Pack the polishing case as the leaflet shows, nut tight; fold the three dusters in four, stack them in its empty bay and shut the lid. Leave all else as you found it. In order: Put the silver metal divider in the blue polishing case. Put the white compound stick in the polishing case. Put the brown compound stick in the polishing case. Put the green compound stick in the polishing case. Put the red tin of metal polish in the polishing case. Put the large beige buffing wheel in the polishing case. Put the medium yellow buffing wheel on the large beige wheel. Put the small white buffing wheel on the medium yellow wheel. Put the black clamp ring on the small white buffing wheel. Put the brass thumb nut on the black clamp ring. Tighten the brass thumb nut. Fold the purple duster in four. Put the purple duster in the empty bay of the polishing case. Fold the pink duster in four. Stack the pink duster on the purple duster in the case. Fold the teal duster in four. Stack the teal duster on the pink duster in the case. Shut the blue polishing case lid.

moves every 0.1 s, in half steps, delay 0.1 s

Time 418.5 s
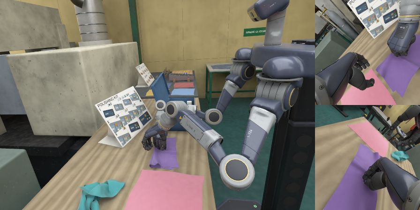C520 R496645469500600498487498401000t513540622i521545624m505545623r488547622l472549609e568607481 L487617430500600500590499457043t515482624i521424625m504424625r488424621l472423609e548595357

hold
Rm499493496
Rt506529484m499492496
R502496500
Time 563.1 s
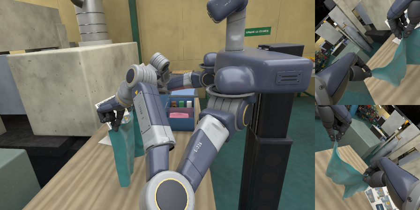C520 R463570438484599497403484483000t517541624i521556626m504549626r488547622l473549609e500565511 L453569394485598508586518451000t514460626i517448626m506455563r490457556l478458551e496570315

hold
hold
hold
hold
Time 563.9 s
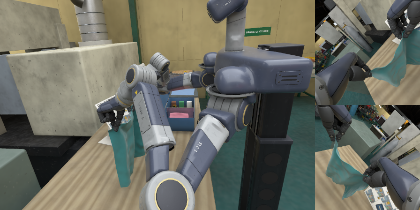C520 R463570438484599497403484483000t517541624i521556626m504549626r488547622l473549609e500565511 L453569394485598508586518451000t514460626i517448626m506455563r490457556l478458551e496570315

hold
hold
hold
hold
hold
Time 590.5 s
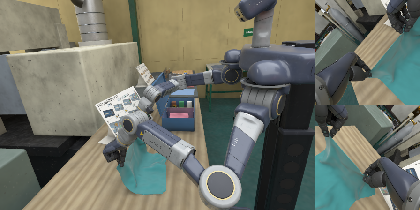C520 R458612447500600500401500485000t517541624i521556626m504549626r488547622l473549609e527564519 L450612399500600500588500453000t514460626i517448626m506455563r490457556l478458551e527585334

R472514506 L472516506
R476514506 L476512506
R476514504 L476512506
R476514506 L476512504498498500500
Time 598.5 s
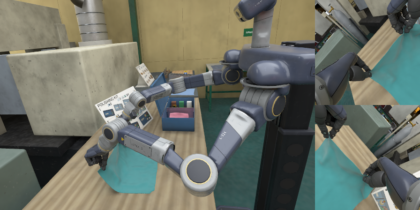C520 R439617451496600499401496485000t517541624i521556626m504549626r488547622l473549609e524566511 L432617403496600502589505454000t514460626i517448626m506455563r490457556l478458551e518583344

R532486498500498504500 L534486496502498502500e517504479
R534488496500498504500 L538486496502498504500
R538488498500500504500 L540488499504500506500
R538488498498500506500 L540490499504500506500
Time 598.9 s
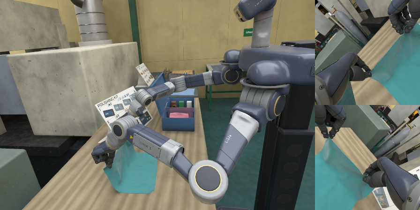C520 R446614450493600499402493483000t517541624i521556626m504549626r488547622l473549609e526565516 L439614402493600503589508456000t514460626i517448626m506455563r490457556l478458551e523585339

R538492498498498506500 L540492497502498504500
R536496500500498506500 L540494499502498504500
R534500498500498506500e511500519 L538498498502498504500
R534502496498498504500e511504517 L536502496502500504500
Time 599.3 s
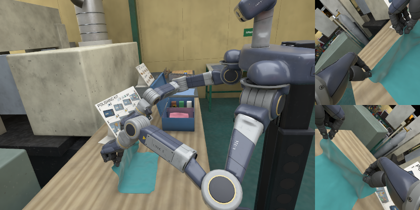C520 R453613449488599498402488483000t517541624i521556626m504549626r488547622l473549609e529567521 L447613401489599505589513457000t514460626i517448626m506455563r490457556l478458551e529589336

R532504498500498504500e513512515 L534506496504500504500
R532508498500498506500e513514513 L534508498504498506500
R532512498500500506500 L534512498
R532514498498500504500 L534514498502500504500
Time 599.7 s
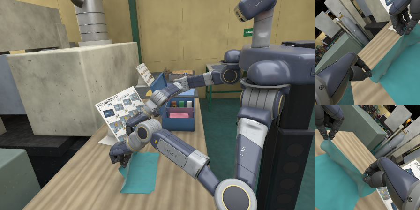C520 R460615449484599497403483482000t517541624i521557626m504549626r488547622l473549609e532569525 L454615401485599508589517458000t514460626i517448626m506455563r490457556l478458551e537595334

R532514500498498504500 L532514498502500504500
R530516500500498506500 L532516498502498506500e538522498
R530518498500500506500 L532518496502498506500
R530520498500500506500 L532520496502500504500
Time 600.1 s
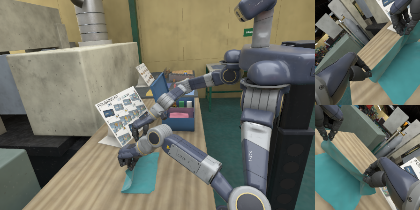C520 R466618448480598496404479481000t517541624i521557626m504549626r488547622l473549609e535574527 L461618400481598509589521459000t514460626i517448626m506455563r490457556l478458551e546600334

R530524498500498506500 L532522498502500504500
R530524498498498506500 L532524498502498504500
R530526498e520522507 L530526498504498504500
R528528500500500506500e518520505 L528528498502500506500
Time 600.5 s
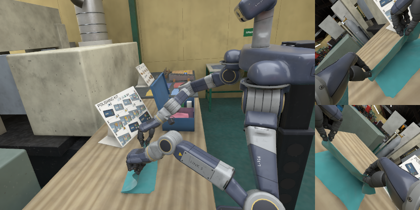C520 R472623447476597494405475481000t517541624i521557626m504549626r488547622l473549609e540580529 L467624399477597510589525461000t514460626i517448626m506455563r490457556l478458551e557606335

R526528500500498506500 L528526498502500506500
R524526500500498506500 L526526498502498504500
R522522499 L522522499502500504500
R520520499498500504500 L520520499502500504500
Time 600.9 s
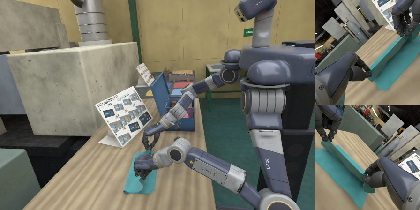C520 R477629447472596494406471480000t517541624i521557626m504549626r488547622l473549609e544584530 L473629399473596512588529462000t514460626i517448626m506455563r490457556l478458551e569611339

R518520499 L518520497502500502500
R518520499500500504500 L518520499502500502500
R516518499 L518518499502500502500e524496494
R514518499500500504500 L516516499502500504500e519490487
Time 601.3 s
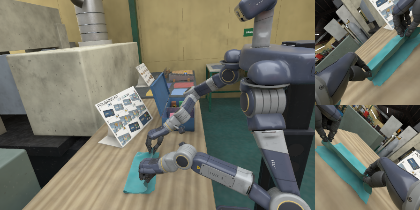C520 R481634447469595493407469480000t517541624i521557626m504549626r488547622l473549609e548589530 L476634399471595513587532462000t514460626i517448626m506455563r490457556l478458551e576612340

R514516499 L514516499e515488483
R512514501500500504500 L512516499502500502500e511490487
R508508501 L508510499e507494490
hold
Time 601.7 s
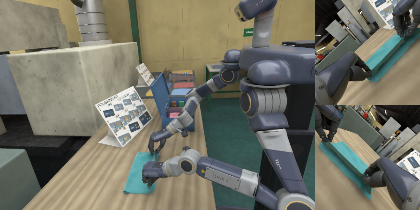C520 R483637447467594493408466480000t517541624i521557626m504549626r488547622l473549609e551592530 L478637398469594514586534462000t514460626i517448626m506455563r490457556l478458551e580610337

hold
hold
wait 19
R504504500 L504504500e500496496
R506510500 L508508501e501492490
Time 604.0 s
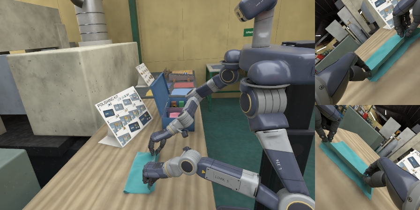C520 R483637447467594493408466480000t517541624i521557626m504549626r488547622l473549609e552593530 L479638398469594514586534462000t514460626i517448626m506455563r490457556l478458551e581609337

R508512501 L508510499e501492488
R508512501 L508510499498500502500e501492488
R508510501 L508510501e501492488
R508510501 L508508501e499492490
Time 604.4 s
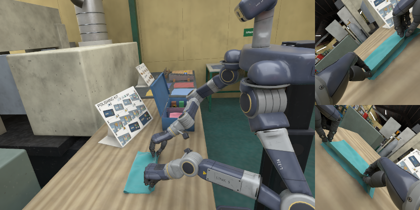C520 R484640447467594493408466480000t517541624i521557626m504549626r488547622l473549609e553594530 L480640398469594514586534462000t514460626i517448626m506455563r490457556l478458551e581608334

L506506500
hold
hold
hold
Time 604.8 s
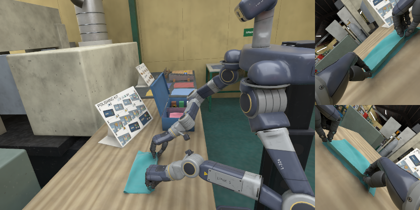C520 R485641447467594493408466480000t517541624i521557626m504549626r488547622l473549609e554595530 L481641398468594513586534462000t514460626i517448626m506455563r490457556l478458551e581607333

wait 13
Rt500517493i499489496m500496497r500501500l499501500 Lt503479492i503518492l500500501
Rt499506497i500497498m500504499r499508501l499505500 Lt502491496i500507497m500501504r500501502
Rt498491500i500507499m500511499r500513500l498516501 Lt502507499i499491500m500502508r500502506l501502505
Rt498483500i500512499m500515500r499523501l499519500 Lt502515499i499484500m500501507r500503509l501502508
Rt498480501i500513500m500515500r500516500l500514500 Lt502517499i498482500m500500505
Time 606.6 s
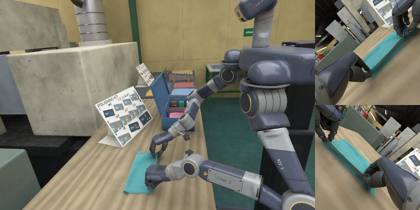C520 R485641447467594493408466480000t517542623i521558625m504553625r487554622l472554610e554595530 L481641398468594513586534462000t513461625i516447626m506457566r490458558l478459552e581607333

Rt499488500i500507500m500511500r500509499 Lt501512500i499487500r500501505l500501504
Rt500496500m500506500l501505499 Lt500504500i499496500m500500502
Lm500500502
Li500501500m500500502
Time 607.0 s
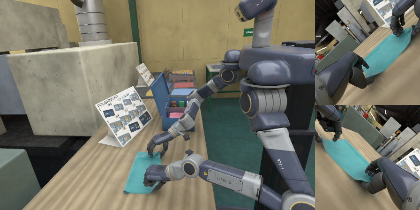C520 R485641447467594493408466480030t515524624i521569625m504568625r487569622l472569610e554595530 L481641398468594513586534462018t515476625i515430626m506457571r490460566l478461559e581607333

Lm500500502
hold
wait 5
R504494502 L504494500
R504490502 L504488500500500498500e489488485
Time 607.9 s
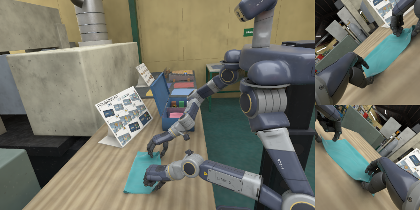C520 R485641447467594493408466480030t515524624i521569625m504569625r487569621l472572609e554595530 L481641398468594513586534462017t515475625i515431626m506457574r490460566l478461559e581607333

R504486500 L506486498e483482479
R506484500 L506484498e485484479
R506482500500500498500 L506482498500500498500e487486483
R506480500 L506480498e485482483
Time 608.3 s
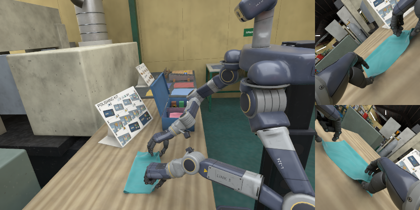C520 R486638447467594493408466480030t515524624i521569625m504569625r487569621l472572609e553594531 L482638398470594513586533462017t515475625i515431626m506457574r490460566l478461559e579604329

R506478498500498496500 L506478498498502498500e479478479
R506476498500494494500 L506474498498502496500e474474474
R508472499502492494500 L508468499498502494500
R510468499502492494500e479466511 L510468497496502494500
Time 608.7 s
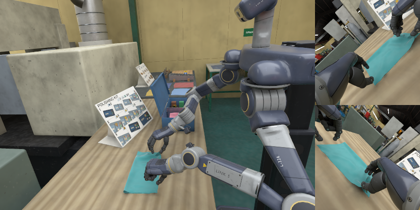C520 R487633447471595492407470477030t515524624i521569625m504569625r487569621l472572609e551591532 L483633397472595513587530461017t515475625i515431626m506457574r490460566l478461559e575599325

R510468499500494494500 L510466495496502496500
R508468499503494492500 L510464495498502496500
R506470498503494492500 L508464495498502496500
R504472496502492494500 L508466495496504494500
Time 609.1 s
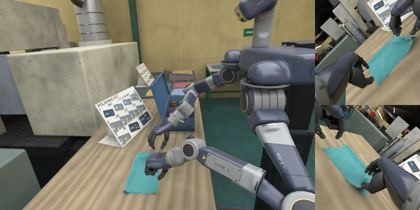C520 R488627446476597493407475472030t515524624i521569625m504569625r487569621l472572609e547584534 L485626396476596512587527459017t515475625i515431626m506457574r490460566l478461559e571594321

R500476498502490494500 L508468493496504494500
R500478498503486492500 L509470491496504494500
R498480498503484492500e485454511 L509470489496504494500
R498480498505484492500 L509470489496504494500
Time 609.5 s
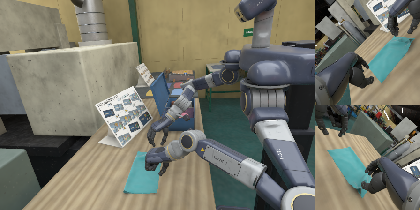C520 R489622445482598493409481464030t515524624i521569625m504569625r487569621l472572609e544578535 L486619394481598509587521456017t515475625i515431626m506457574r490460566l478461559e567587316

R498480498505484492500 L507472486496504494500
R496482496502484494500 L507472482496502494500
R494484498502486494500 L507472480496502494500
R494484498505486492500 L507472480498504494500
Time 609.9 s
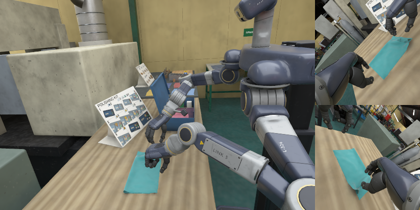C520 R488618445488599494413487452030t515524624i521569625m504569625r487569621l472572609e541568536 L488613391486599507587516453017t515475625i515431626m506457574r490460566l478461559e565579313

R492486495505484492500 L505472480496504494500
R492488495502484494500 L505474480496504494500
R494492498e492476497 L505484488
R500496502500498498500e496490498
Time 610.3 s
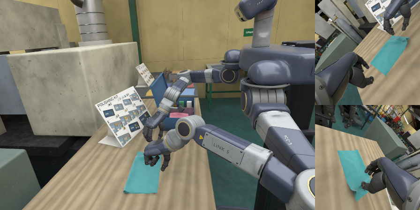C520 R486615444494600496418492443030t515524624i521569625m504569625r487569621l472572609e538562535 L489608386490599505586511450017t515475625i515431626m506457574r490460566l478461559e565572310

Re500500500
hold
hold
R500500498500498500500t500496500i500505500m500505500r500505500l500505500
R498502496500494500500t500487500i500513500m500513500r500513500l501510500
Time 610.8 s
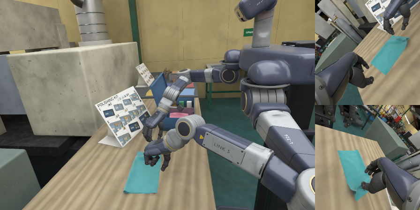C520 R486615444494600496418493443030t515524624i521569625m504569625r487569621l472572609e538560535 L489607386491599506586511450017t515475625i515431626m506457574r490460566l478461559e565571310

R496504494500490500500t500486500i500514500m500514500r500513500l501513500
R494506494500488500500r500510500
R492508494502486500500l500505500
R493510492502482500500
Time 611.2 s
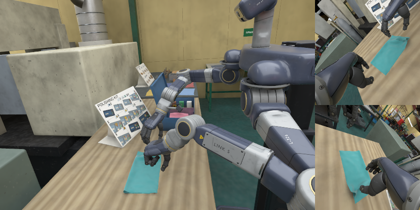C520 R484616443495600496422493437056t515511624i521582625m504583625r487582621l473584609e537560534 L489607386491599506586511450017t515475625i515431626m506457574r490460566l478461559e565571310

R491510489500480500500
R489510489500480500500e487494485
R489510487502480500500
R489508487502480500500
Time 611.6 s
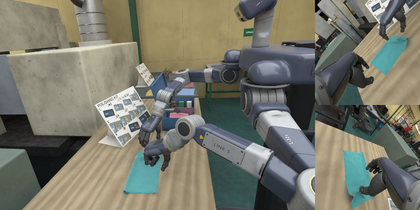C520 R482619440496600496432494427059t515510624i521583625m504584625r487584621l473586609e535559532 L489607386491599506586511450017t515475625i515431626m506457574r490460566l478461559e565571310

R491510489502480500500
R491510489500480500500
R491510487500480498500
R489510487502478498500
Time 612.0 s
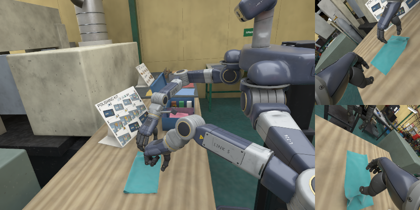C520 R479621437497600497444496417059t515510624i521583625m504584625r487584621l473586609e532560529 L489607386491599506586511450017t515475625i515431626m506457574r490460566l478461559e565571310

R489510489502478500500
R491510489500480500500
R491512489502480500500
R489510487502480500500
